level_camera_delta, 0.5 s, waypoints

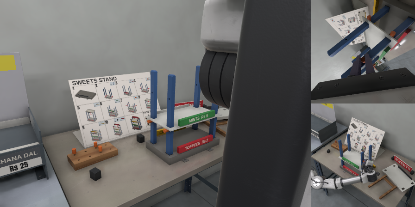R 272 212 869, -94 33 5, 28 87 -41, 13. Base. Camera 457, 0 31 95, 100 -1 0

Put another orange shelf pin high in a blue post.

R510496498500500500518 B500500500
